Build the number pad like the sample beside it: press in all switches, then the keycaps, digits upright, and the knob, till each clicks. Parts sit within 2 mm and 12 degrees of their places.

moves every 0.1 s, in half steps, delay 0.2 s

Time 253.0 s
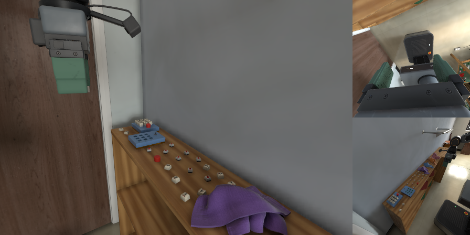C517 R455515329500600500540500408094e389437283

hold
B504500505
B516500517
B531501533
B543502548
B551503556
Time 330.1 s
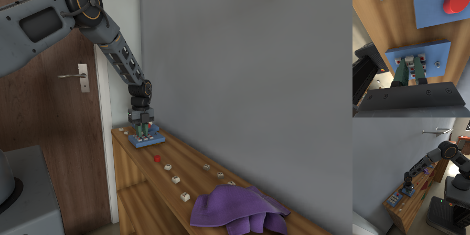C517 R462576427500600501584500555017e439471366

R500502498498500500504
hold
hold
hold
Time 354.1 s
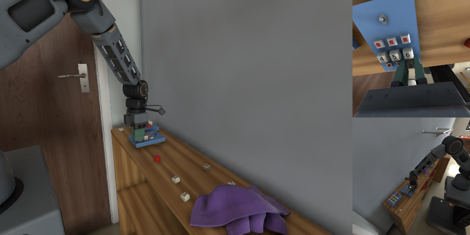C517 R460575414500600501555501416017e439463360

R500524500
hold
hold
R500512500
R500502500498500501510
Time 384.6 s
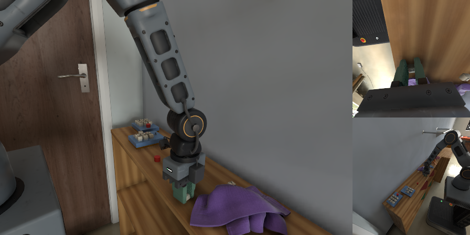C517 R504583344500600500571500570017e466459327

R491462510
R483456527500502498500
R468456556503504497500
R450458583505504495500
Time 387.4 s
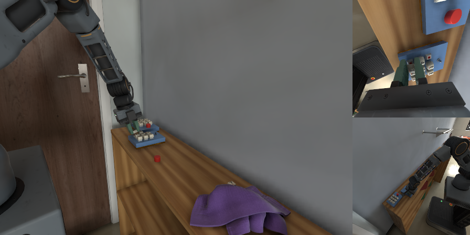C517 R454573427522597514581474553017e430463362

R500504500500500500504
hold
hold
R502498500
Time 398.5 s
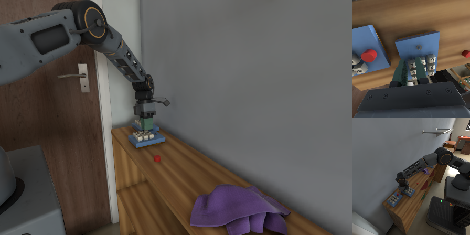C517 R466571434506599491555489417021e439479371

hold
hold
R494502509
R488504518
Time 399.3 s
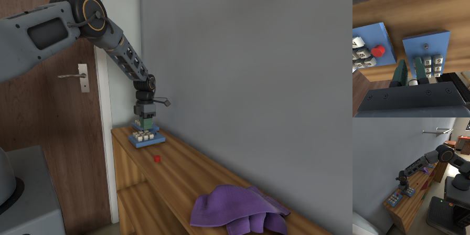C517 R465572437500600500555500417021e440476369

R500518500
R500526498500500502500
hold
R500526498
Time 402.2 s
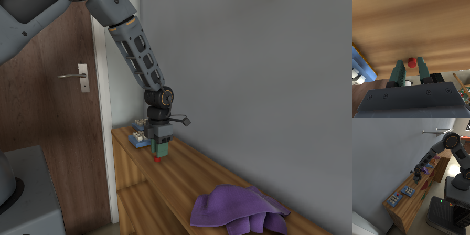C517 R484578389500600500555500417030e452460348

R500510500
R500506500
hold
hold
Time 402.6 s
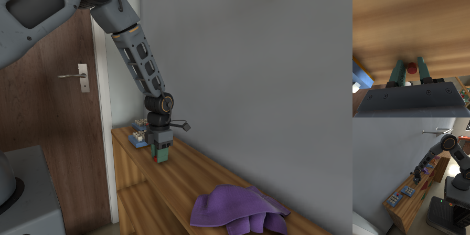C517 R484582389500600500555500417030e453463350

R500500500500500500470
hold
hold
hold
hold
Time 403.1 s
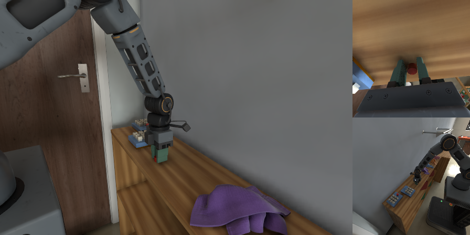C517 R484583389500600500555500417023e453463351

hold
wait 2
R500486500
R500472502
R497460512
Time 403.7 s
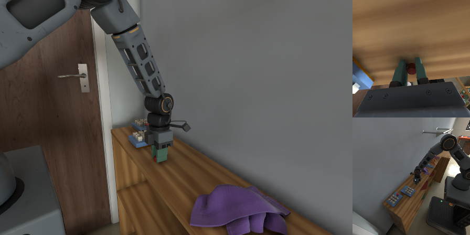C517 R484582389500600500555500417021e453463351

R495456530
R491456564
R486462593
R483472609
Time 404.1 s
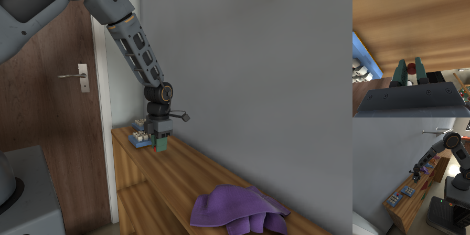C517 R483573394500600500555500417021e450460349

R484482613
R484494613
R484504611
R488512579
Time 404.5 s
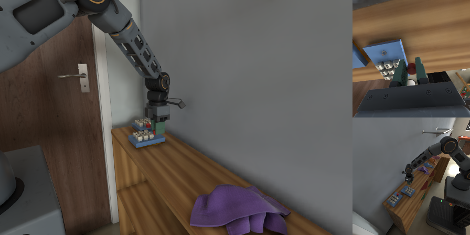C517 R480568418500600500555500417021e447465357

R494516544
R498510516
R501504504
hold
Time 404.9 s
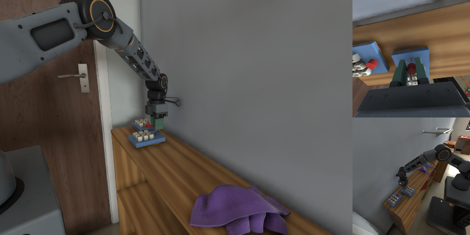C517 R477570433500600500555500417021e446477367

hold
R500506498
R500510498
R500510500
R500508500
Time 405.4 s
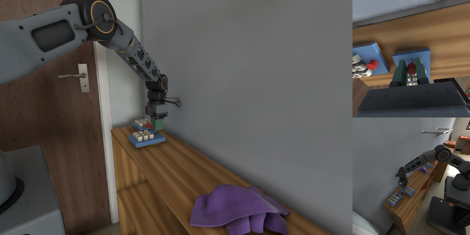C517 R477571433500600500555500417021e446478367

R500510500
R500512500
R500510500
R500512500
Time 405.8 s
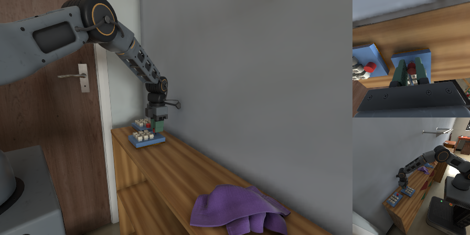C517 R477573433500600500555500417021e447479368

R500514500
R500514500
R500520500
R500526500
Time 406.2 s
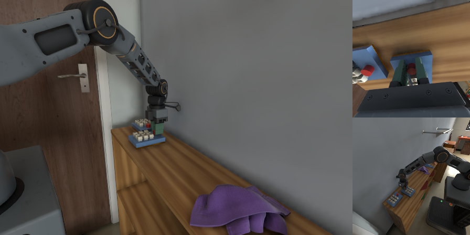C517 R477576434500600500555500417021e447480368

hold
hold
hold
R500512500
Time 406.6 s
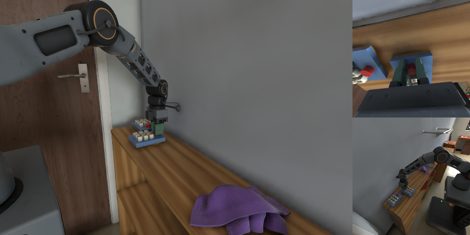C517 R477576434500600500555500417021e447481369

R500504498498502500510
R500500498500502500505
R500500500500500500500
hold
hold
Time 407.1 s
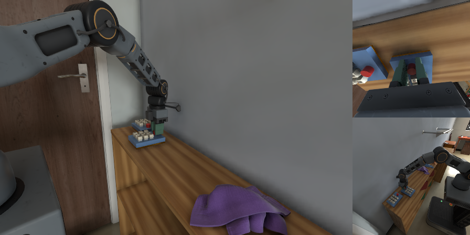C517 R477576433500600500555500416021e447480368

hold
R500496500
R500478500
R499460498500500500540
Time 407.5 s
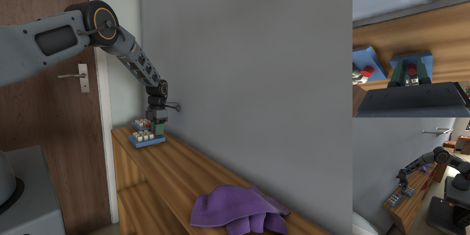C517 R477576434500600500555500416026e447481369

R495460495500500500540
R489464493500500500540
R478444487500500500540
R470422481500500500540
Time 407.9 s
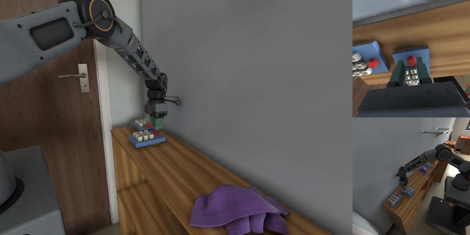C517 R477569433500600500555500416033e446476367

R470422481500500500540
R473434483500500500539
R482452488
R490470491
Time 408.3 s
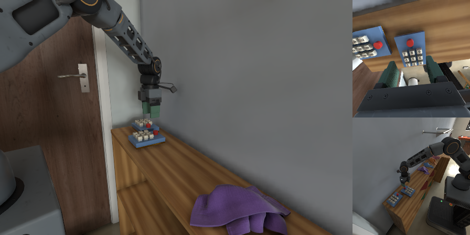C517 R471553429500600500555500416069e441465360

R495490497
hold
R500500500
hold
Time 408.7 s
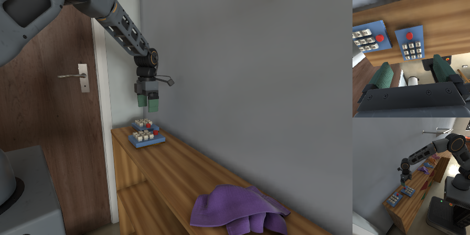C517 R469547428500600500555500416094e439460357

hold
hold
hold
hold
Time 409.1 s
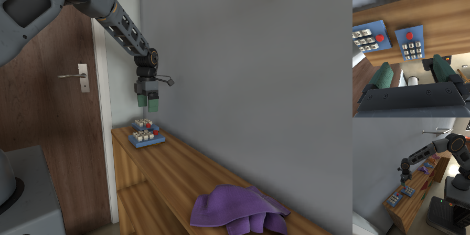C517 R469547428500600500555500416094e439460357

hold
hold
hold
hold
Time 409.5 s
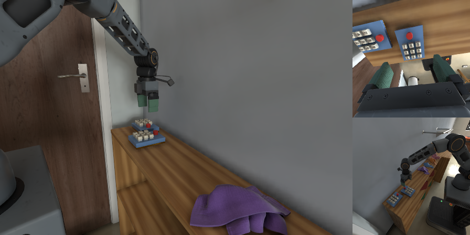C517 R469547428500600500555500416094e439461357

done
